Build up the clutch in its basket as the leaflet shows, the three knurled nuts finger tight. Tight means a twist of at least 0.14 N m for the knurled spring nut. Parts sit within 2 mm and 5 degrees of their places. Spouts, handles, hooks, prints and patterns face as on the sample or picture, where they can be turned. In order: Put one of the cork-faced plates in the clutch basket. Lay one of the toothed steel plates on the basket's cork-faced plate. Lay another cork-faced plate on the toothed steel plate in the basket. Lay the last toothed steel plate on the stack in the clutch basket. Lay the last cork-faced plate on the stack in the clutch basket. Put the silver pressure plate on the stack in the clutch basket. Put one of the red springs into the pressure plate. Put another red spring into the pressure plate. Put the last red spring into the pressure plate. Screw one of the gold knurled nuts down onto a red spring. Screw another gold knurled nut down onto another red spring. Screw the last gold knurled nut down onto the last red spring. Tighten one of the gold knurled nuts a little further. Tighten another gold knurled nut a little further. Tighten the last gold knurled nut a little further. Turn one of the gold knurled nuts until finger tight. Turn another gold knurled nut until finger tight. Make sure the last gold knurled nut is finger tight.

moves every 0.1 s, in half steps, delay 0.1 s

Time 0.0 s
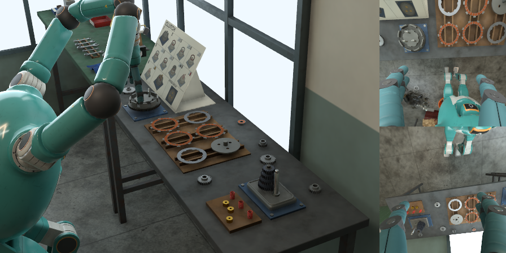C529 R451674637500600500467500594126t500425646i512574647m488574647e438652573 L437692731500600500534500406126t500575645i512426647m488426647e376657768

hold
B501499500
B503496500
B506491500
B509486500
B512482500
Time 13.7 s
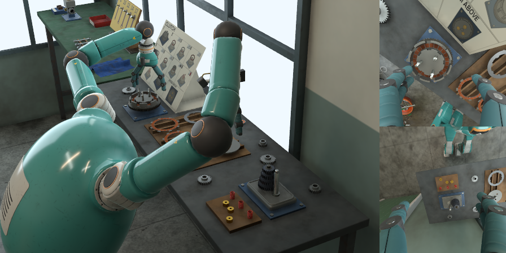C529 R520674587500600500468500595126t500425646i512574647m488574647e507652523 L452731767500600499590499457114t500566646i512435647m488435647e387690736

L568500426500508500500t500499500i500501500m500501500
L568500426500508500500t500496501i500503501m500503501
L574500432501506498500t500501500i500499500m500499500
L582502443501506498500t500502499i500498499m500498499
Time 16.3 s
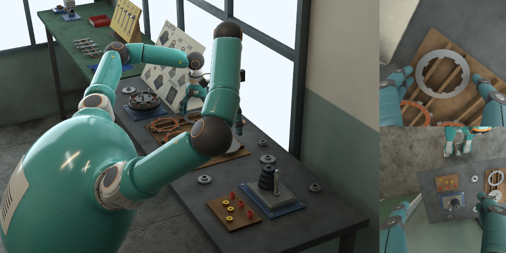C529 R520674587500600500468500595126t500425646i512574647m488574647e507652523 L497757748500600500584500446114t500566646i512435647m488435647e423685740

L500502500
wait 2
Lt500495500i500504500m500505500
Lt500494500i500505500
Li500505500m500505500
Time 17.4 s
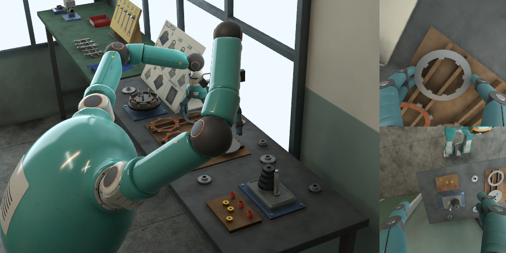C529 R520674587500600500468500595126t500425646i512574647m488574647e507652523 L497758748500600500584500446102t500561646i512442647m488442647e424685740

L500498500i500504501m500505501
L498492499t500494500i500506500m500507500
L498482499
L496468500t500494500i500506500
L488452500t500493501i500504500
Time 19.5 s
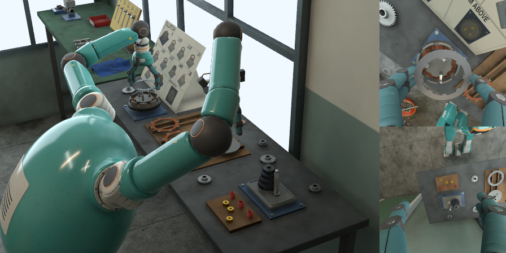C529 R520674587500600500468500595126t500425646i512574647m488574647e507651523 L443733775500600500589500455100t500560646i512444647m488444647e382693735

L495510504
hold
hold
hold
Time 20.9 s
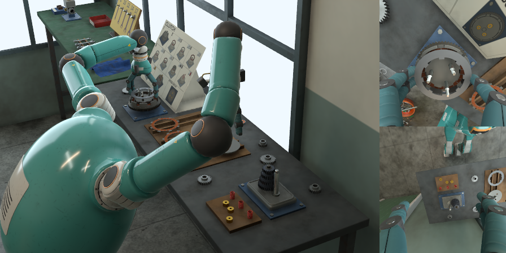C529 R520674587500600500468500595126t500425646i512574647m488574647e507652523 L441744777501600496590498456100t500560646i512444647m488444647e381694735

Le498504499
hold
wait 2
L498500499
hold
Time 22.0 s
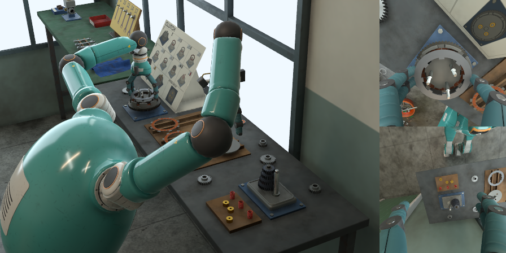C529 R520674587500600500468500595126t500425646i512574647m488574647e507652523 L441744776501600496590498456101t500561645i512443646m488443647e381694735

Lt500503500i500497500m500497500
Lt500503500i500496500m500496500
Lt500503500i500494500m500495500
Lm500496500
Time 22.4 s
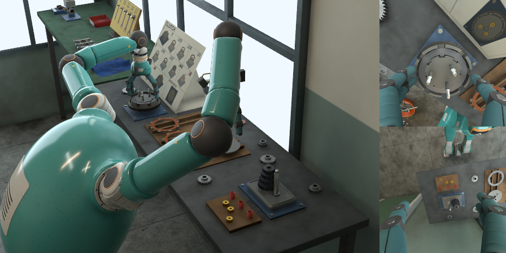C529 R520674587500600500468500595126t500425646i512574647m488574647e507652523 L441744776501600496590498456108t500564645i512440647m488439647e381694734

hold
Lt500499500
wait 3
L500490500t500508500i500492500m500491500
L500478500i500491500
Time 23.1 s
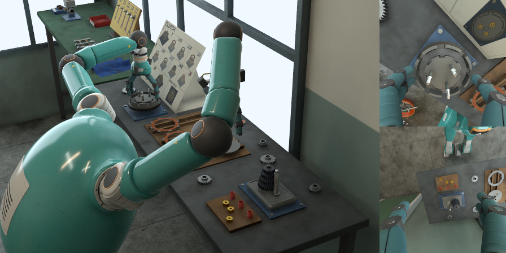C529 R520674587500600500468500595126t500425646i512574647m488574647e507652523 L441744776501600496590498456112t500565645i512436647m488436647e381694735

L503460495
L509446484i500498500
L524448459
L539462433502498501500
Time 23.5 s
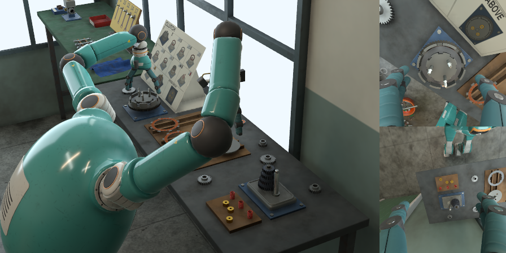C529 R520674587500600500468500595126t500425646i512574647m488574647e507652523 L443735774501600496590497456126t500573645i512428647m488428647e382693735

L548482417
L552496410502498501500
L552506410503498499500
L551514412503498499500
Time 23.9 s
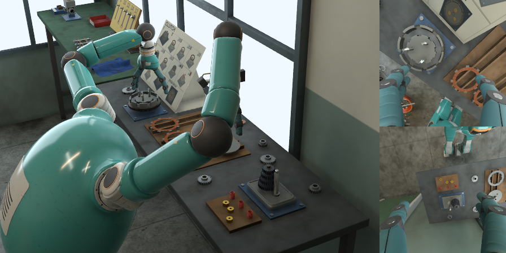C529 R520674587500600500468500595126t500425646i512574647m488574647e507652523 L453731755500600499590499457126t500573645i512428647m488428647e384691735

L549534420
L543552430500498500500
L530560448
L519556467
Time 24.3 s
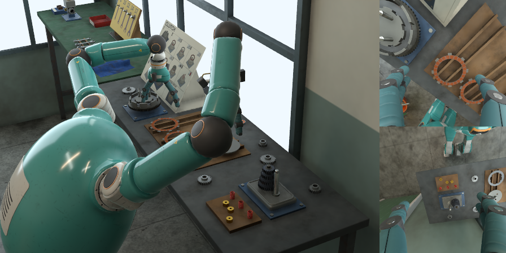C529 R521674587500600500468500595126t500425646i512574647m488574647e507652523 L463740739500600500591500458126t500573645i512428647m488428647e389689737

L510542483
L504526493
L501512498
hold
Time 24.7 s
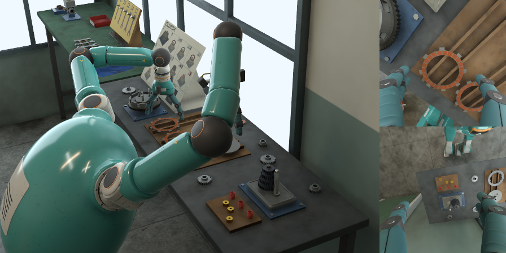C529 R520674587500600500468500595126t500425646i512574647m488574647e507652523 L465748735500600500591500458126t500573645i512428647m488428647e390688737

hold
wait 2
L500506500
L500512500
L500524500
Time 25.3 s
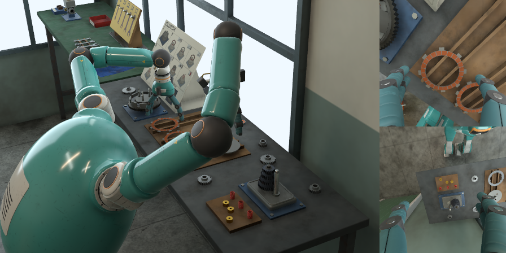C529 R520674587500600500468500595126t500425646i512574647m488574647e507652523 L465748735500600500591500458126t500573645i512428647m488428647e390688737

L502532501
L502532501
L500530500
L500522500
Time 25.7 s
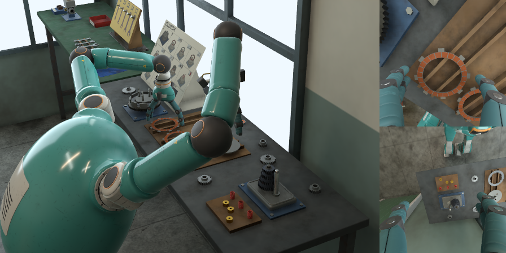C529 R520674587500600500468500595126t500425646i512574647m488574647e507652523 L465755735500600500591500458126t500573645i512428647m488428647e391688737

L500514500
hold
L500502500
hold
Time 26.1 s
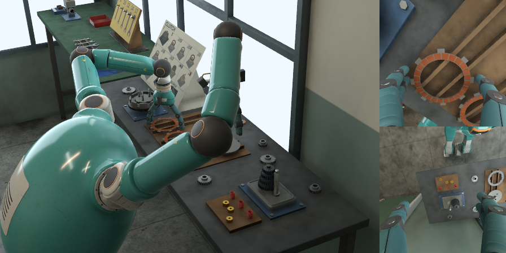C529 R520674587500600500468500595126t500425646i512574647m488574647e507652523 L465758735500600500591500458126t500573645i512428647m488428647e391688737

hold
Lt500490500i500508500m500508500
Lt500487500i500512500m500511500
Lt500488500i500511500m500511500
Lt500500501i500498500m500500501
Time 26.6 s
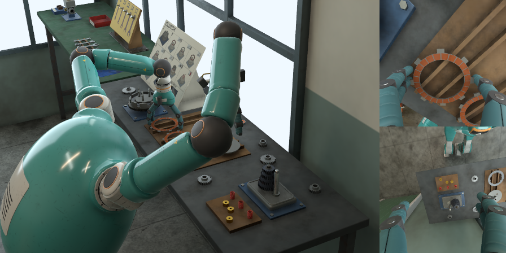C529 R520674587500600500468500595126t500425646i512574647m488574647e507652523 L465758735500600500591500458112t500565645i512439647m488432646e391688737

Lt500499502i500497501m500504502
Lt500495503i500501502m500508503
L500496500t500493502
L499488502t500491502i500506501m500510502
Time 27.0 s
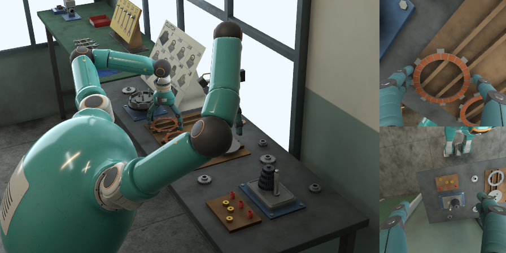C529 R520674587500600500468500595126t500425646i512574647m488574647e507652523 L465758735500600500591500458114t500566646i512437648m488432647e391688737

L498472503t500492501e493506500
L496454507e493510500
L491436516m500511502
L483422529
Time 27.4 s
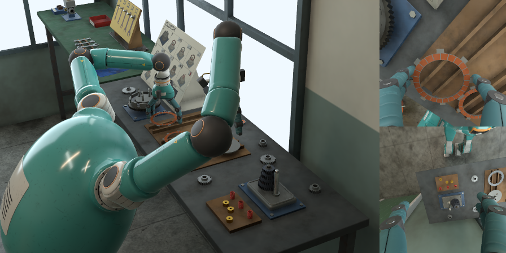C529 R520674587500600500468500595126t500425646i512574647m488574647e507651523 L464748737500600500591500458112t500565646i512441649m488432647e389690737

L473418547
L466426563
L458448575
L452472586
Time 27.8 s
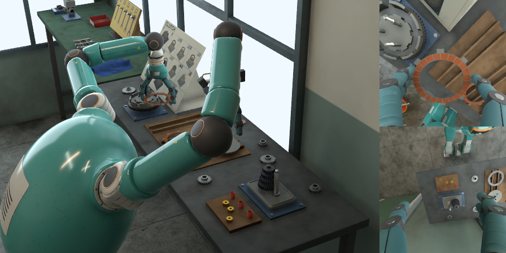C529 R520674587500600500468500595126t500425646i512574647m488574647e507652523 L457733750501600500591499458112t500565646i512441649m488433646e385690736

L448490593e484510495
L450498594502500501500e490508497
L455504585e494506499
L460510572
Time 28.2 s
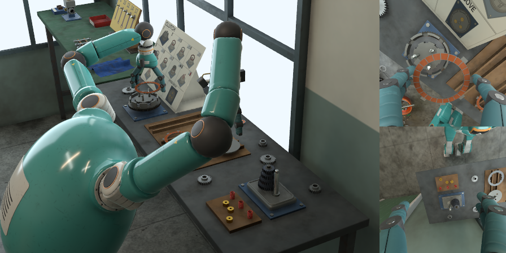C529 R520674587500600500468500595126t500425646i512574647m488574647e507652523 L446732770500600500591500458112t500565646i512441649m488433646e383692735

L473514551
L484518528
L496514511
hold
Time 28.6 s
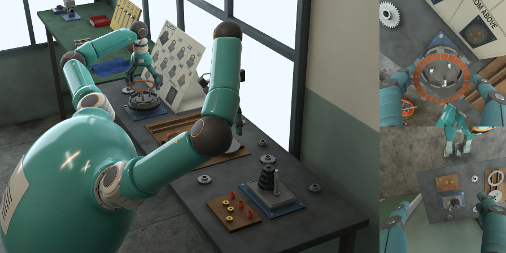C529 R520674587500600500468500595126t500425646i512574647m488574647e507651523 L442735777500600500591500458112t500565646i512441649m488433646e382691735

hold
hold
hold
hold
L500508500
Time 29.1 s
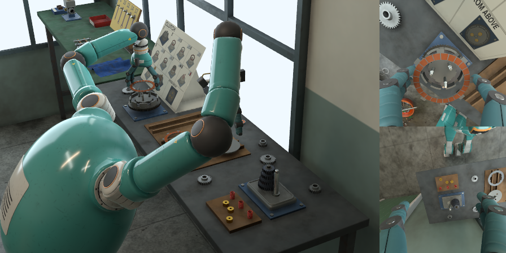C529 R520674587500600500468500595126t500425646i512574647m488574647e507651523 L442735778500600500591500458112t500565646i512441649m488433646e382691735

L501518498496500500500
L501530498
L502536501497500498500
L500532500
